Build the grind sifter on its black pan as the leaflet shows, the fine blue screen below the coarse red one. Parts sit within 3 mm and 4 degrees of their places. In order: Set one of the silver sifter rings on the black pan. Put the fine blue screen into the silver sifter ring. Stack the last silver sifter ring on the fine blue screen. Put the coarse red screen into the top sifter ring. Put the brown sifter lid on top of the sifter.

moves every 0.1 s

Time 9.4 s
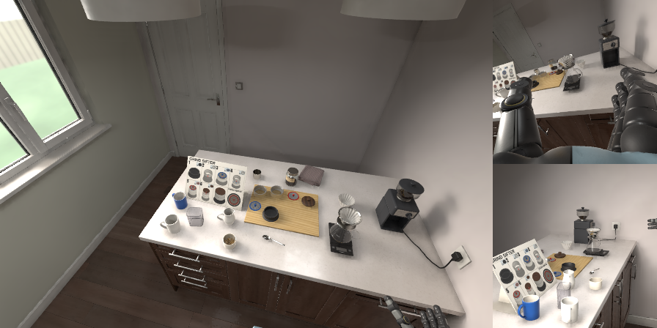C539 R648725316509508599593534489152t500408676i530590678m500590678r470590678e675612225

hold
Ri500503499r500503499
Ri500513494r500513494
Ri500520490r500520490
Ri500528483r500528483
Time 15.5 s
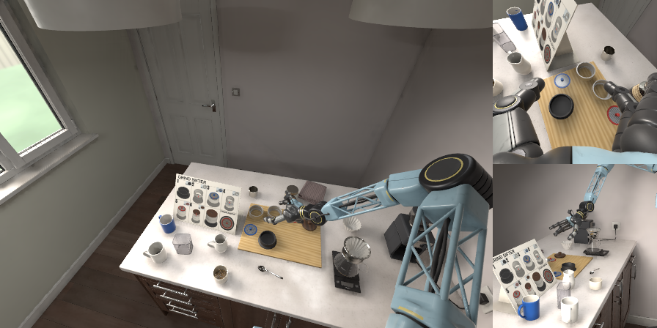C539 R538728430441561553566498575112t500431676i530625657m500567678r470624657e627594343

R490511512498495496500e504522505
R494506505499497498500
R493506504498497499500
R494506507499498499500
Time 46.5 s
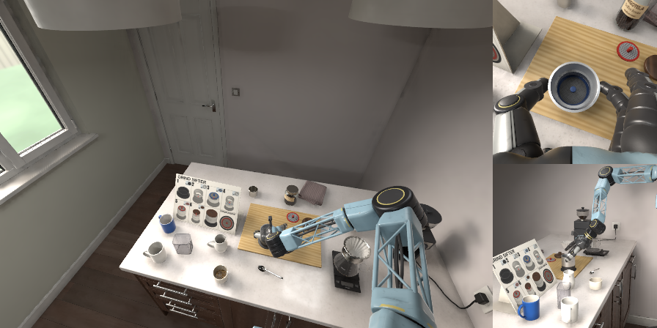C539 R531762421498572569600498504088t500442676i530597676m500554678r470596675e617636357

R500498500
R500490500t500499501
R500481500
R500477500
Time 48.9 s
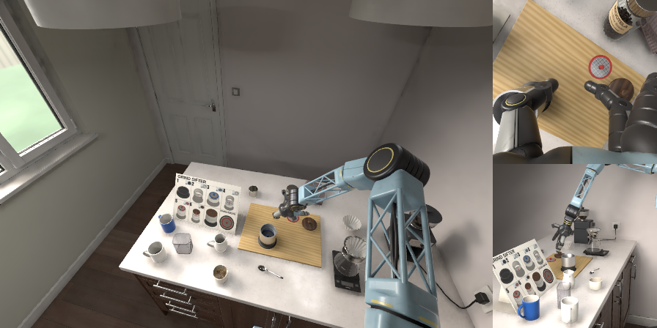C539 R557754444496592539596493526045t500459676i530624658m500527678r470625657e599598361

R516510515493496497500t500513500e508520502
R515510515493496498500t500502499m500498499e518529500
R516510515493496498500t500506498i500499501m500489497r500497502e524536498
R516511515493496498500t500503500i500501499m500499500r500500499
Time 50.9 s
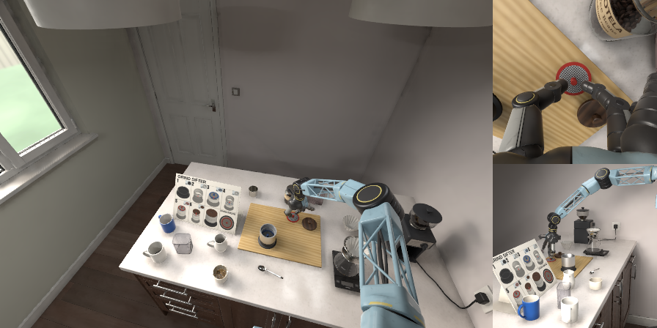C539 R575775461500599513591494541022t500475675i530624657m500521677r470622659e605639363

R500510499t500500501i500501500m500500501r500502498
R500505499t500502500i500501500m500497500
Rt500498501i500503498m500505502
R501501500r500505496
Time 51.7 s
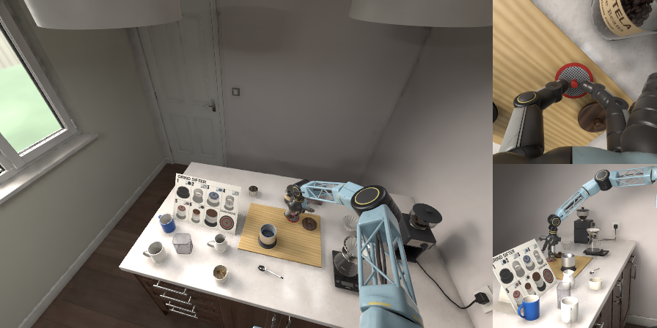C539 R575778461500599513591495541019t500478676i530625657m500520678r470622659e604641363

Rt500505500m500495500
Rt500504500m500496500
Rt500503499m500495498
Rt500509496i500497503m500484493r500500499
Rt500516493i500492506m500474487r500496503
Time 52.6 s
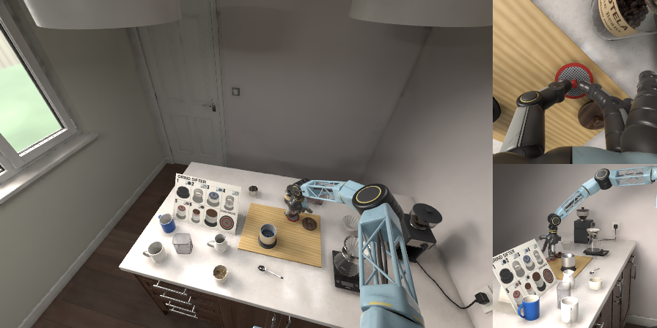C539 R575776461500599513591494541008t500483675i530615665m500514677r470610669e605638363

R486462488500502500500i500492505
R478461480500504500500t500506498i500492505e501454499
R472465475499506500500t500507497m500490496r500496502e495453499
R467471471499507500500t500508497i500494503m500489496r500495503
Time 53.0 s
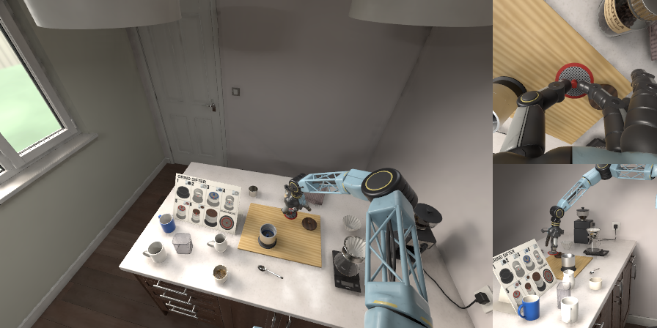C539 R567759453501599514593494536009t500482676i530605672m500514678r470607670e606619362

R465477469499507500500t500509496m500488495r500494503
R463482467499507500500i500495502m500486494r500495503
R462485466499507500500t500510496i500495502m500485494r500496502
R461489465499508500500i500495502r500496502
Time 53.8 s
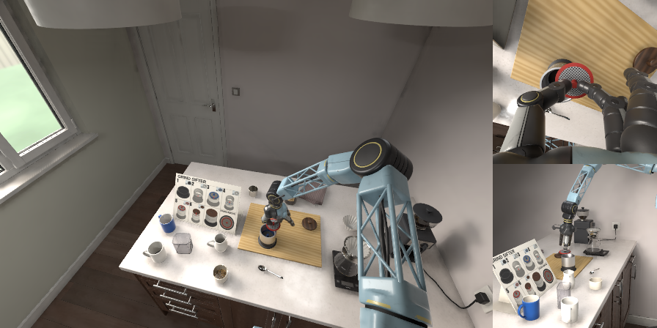C539 R538749428504599514598494516008t500483675i530595676m500514678r470598675e589594364

R483502485
R492502492t500509496m500487494r500499500e492499502
R497501497t500507497m500489495e496499501
Rt500504499m500494498r500499500e499499500
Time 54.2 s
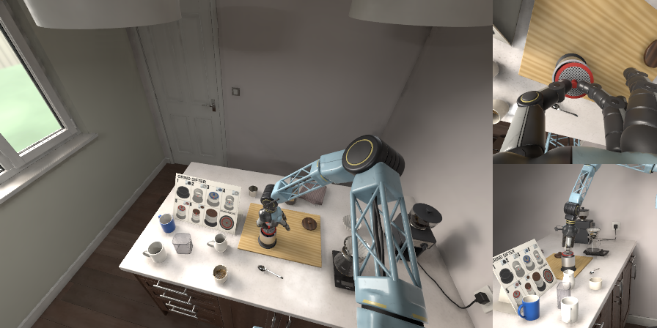C539 R531750422505599513599494513008t500482675i530595676m500514678r470596676e584593364

Ri500503499m500495499r500501499
R500500500i500504498m500494498r500502499
Rr500503498
R500501499i500503498m500494498r500503498
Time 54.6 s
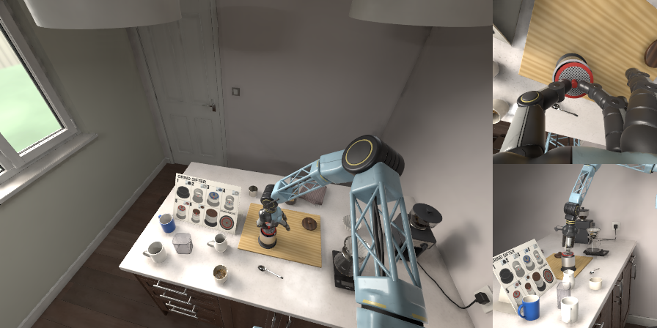C539 R531750422505599513599494513009t500482676i530598675m500515678r470597675e584593364

R499506499t500504498i500504498m500495498r500504498
R499513498i500504498r500504498
R499518498i500504498r500504498
R499519499t500503499i500503498r500503498
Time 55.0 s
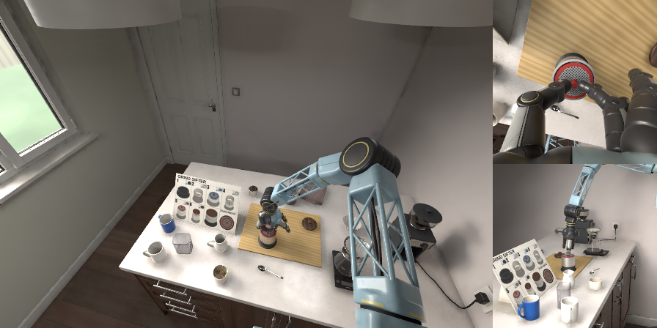C539 R530754422504599513599494513010t500482675i530602673m500515678r470602673e583596366

R500516500m500494498r500502499
R500511500t500504499
R500506499i500499501m500493498r500499501
hold
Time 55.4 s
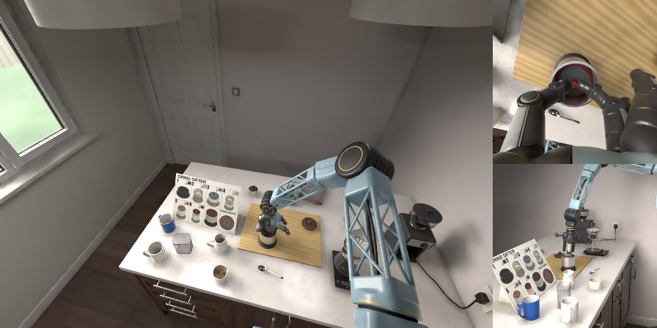C539 R530760421505599513599494513010t500482676i530604672m500515678r470604672e582600367

hold
hold
Rt500502499m500497499
Rt500501500i500501500m500501500
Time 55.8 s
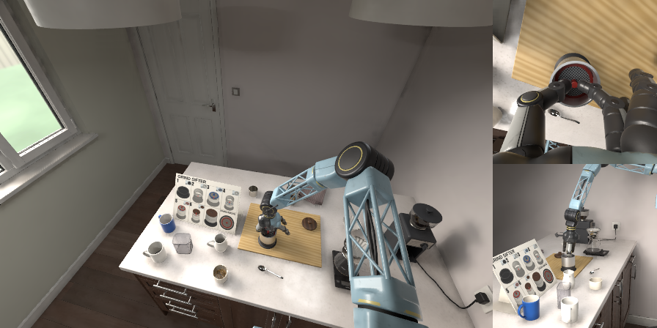C539 R530760421505599513599494513010t500482676i530603673m500515679r470603672e582600367

Rt500499500
hold
Rt500498500m500501500
hold
Rt500497500m500503500
Rt500498500i500504497r500506497
Ri500511493r500514491
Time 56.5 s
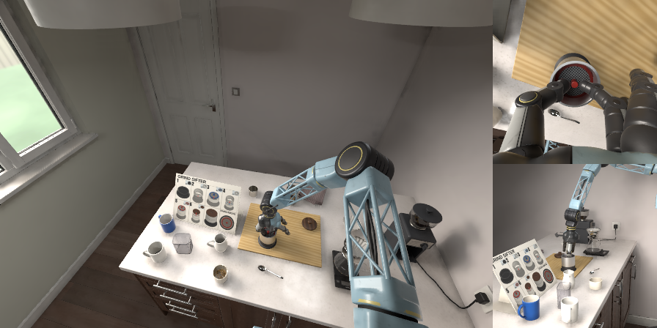C539 R530760421505599513599494513017t500479676i530604672m500519679r470604672e582600367

Ri500513491m500501499r500516489
R500495500i500512491
R501486500i500505496
R501480500i500503498r500504497
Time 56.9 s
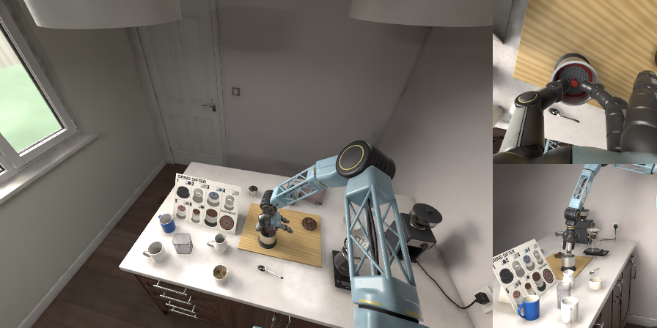C539 R530757421505599513599494513018t500478676i530615665m500519678r470619662e582598366

R500480499r500504496
R500485500i500505496r500504497
R500492500i500506495r500503497
R500496500i500506494
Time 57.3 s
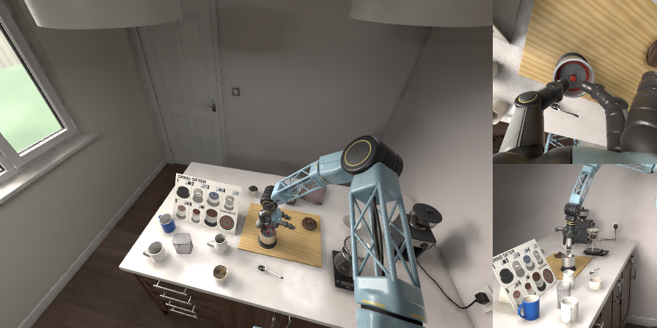C539 R530751421505599513599494513018t500478676i530620661m500520678r470625657e584594365

Ri500505496
Rr500505496
Ri500505496r500505496
hold
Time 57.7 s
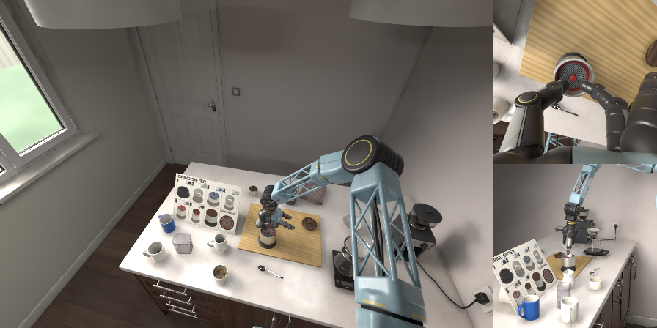C539 R530750421505599513599494513018t500478676i530623659m500520678r470622659e584593365

R504499502501501500500t500496500i500502498m500504500
R512498504503501500500t500493500m500507500
R524497508506503500500t500490500m500510500
R537498511509505500500t500490500m500510500
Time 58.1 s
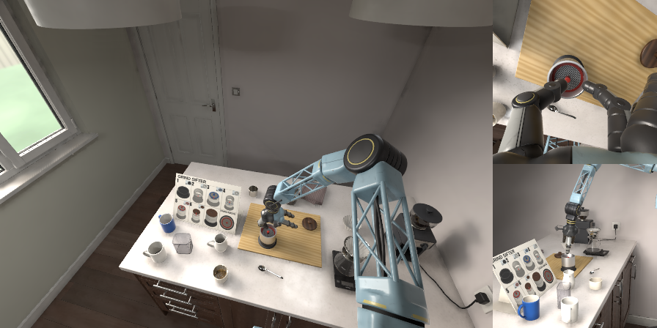C539 R535750423505598517599493511029t500473676i530625657m500525678r470624657e585591363

R544501514511505501500
R544503514511505500500
R542505513512506500500
R540507513512506500500t500499500e525508495
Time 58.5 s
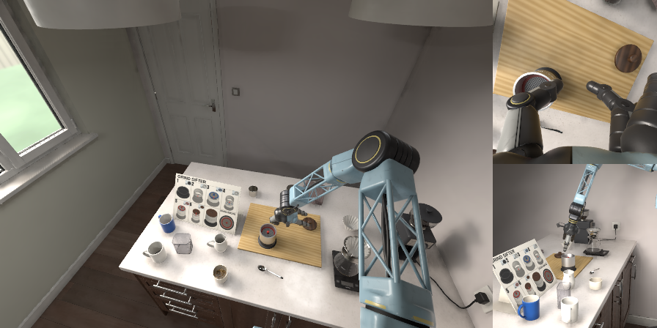C539 R553750430507595532600492502043t500466676i530625657m500532678r470625657e589588361

R539508513512506500500t500499500e539518493
R542510514513506500500e549527490
R545512516515507500500e556534486
R546514516515507500500e559543483
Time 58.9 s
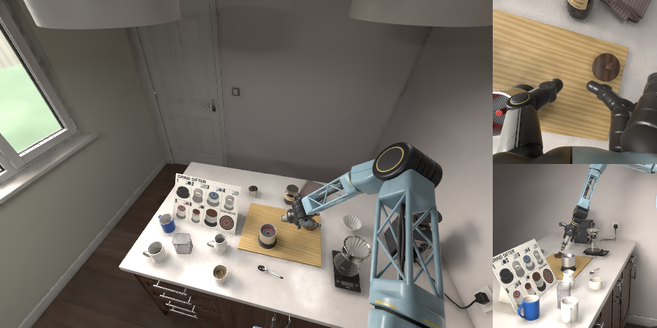C539 R571754435510588547599493492044t500465676i530625657m500532678r470625657e607597357

R547516517516507500500e557548481
R547518516516507500500e551550480
R544519515515507500500e545551479
R535517513511505500500
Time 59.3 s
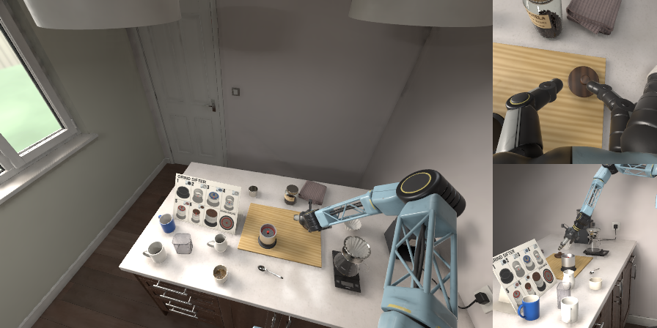C539 R591761442516576562598495481044t500465676i530625657m500532678r470625657e626615350

R524513509507503500500
R513508505
R505504502
R502502501
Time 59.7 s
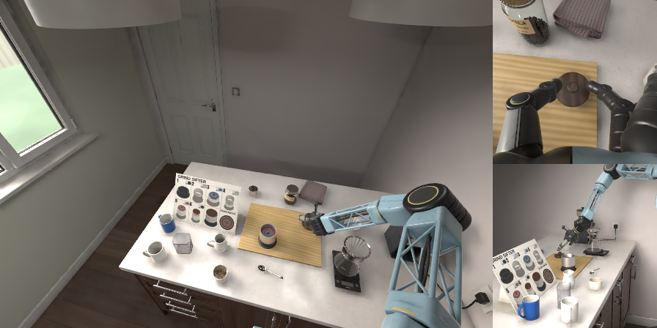C539 R598765445517573566598496478044t500465676i530625657m500532678r470625657e632623347

hold
hold
hold
R499506502t500503500m500498500
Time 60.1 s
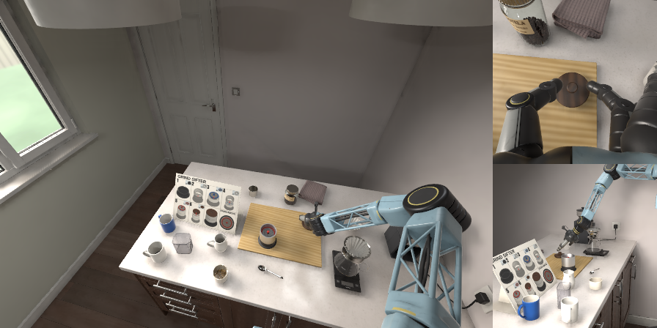C539 R598765445518573567597496478044t500465676i530625657m500532678r470625657e632623347

R499512503t500501500m500499500
R499517503t500506498i500498502m500491498r500499501
R499517501t500502500i500500499m500499500r500500499
R499515499t500501500i500500499
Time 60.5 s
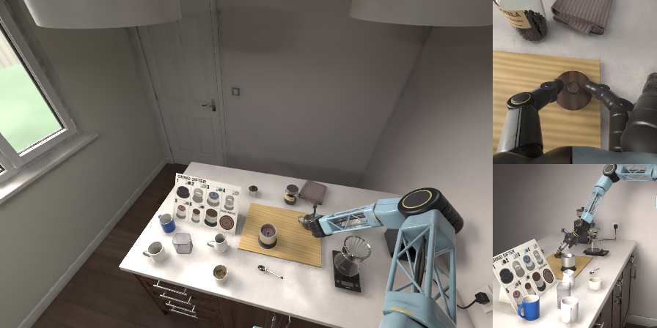C539 R598772446518573566598496478035t500469675i530624658m500527677r470624657e631629348

R500511500t500507499i500498502m500491498r500498501
R500507500t500501501i500501499m500500501r500503497
Rt500503499i500500501m500496499r500504496
Rt500498501i500500499m500504502r500505496
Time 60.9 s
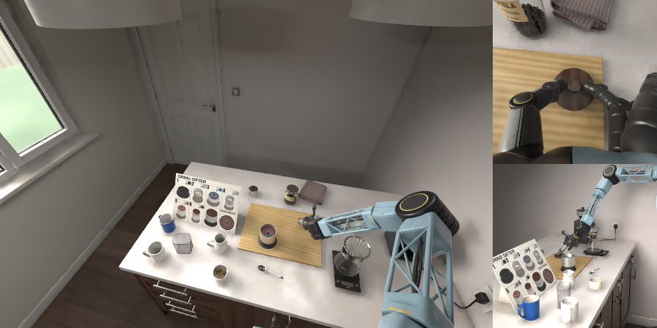C539 R598775446518572567597497478031t500472675i530623659m500526677r470619662e631632348

Rt500498501i500503497r500505496
Rt500500501i500502498m500500501r500505495
Rt500504500m500495500
hold
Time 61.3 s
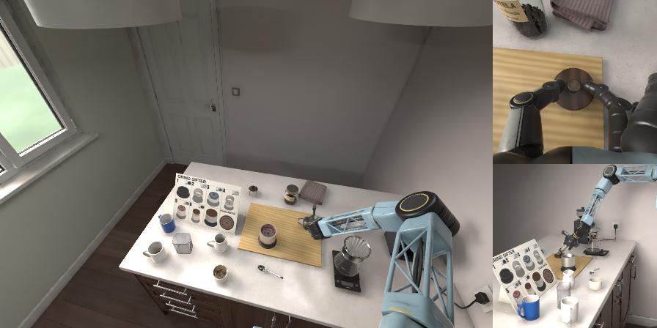C539 R597774446517572567597497478031t500472676i530625656m500526678r470623658e631632348

Rt500505500m500495500
Rt500505500m500496500
Rt500502500m500499500
Rt500507498i500497503m500488496r500498502
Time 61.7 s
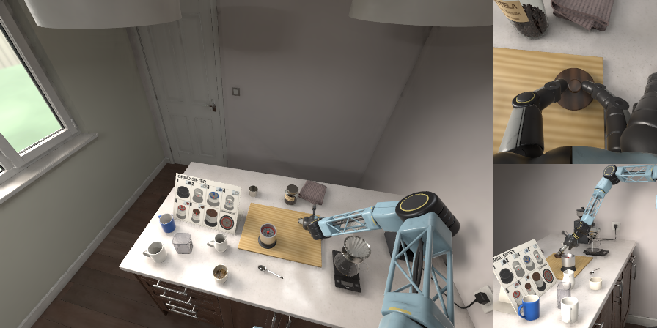C539 R597774446517572567598497478024t500475676i530625657m500522678r470624657e631632348

Rt500513495i500493506m500478491r500495504
R500499500t500515494i500493506m500475489r500493506
R498491499i500492506m500478491r500492506
R495481498t500513496i500492506m500481493r500492506
